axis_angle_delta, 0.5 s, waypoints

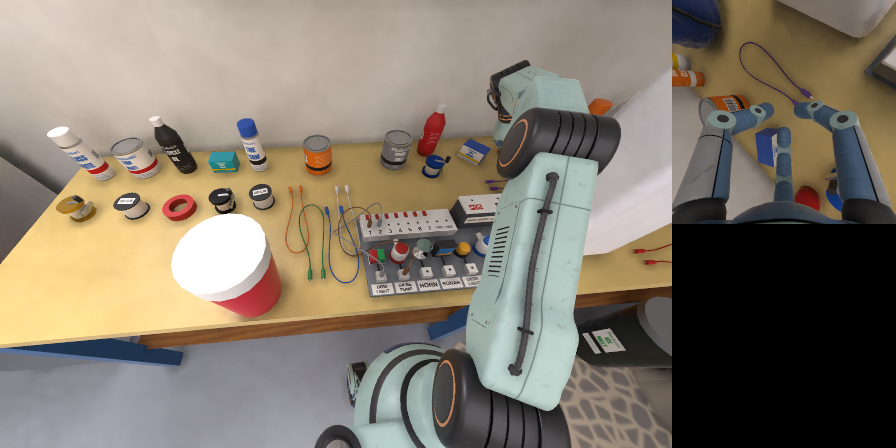R 597 -419 180, -2 -57 -82, 2 82 -57, 28, tips 0 -22 147, 19 11 146, -19 11 147. Base. Head -5 55. Camera 40 204 639, 57 -5 -82, -9 -100 0

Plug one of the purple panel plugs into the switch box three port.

position: 0.0 -0.9 -11.2; rotation: -0.18 -0.97 -0.14 0.5; gripper: 2.8; thumb: 0.0 0.0 0.0; index: 0.0 0.0 0.0; middle: 0.0 0.0 0.0
base: 0.0 0.0 0.0
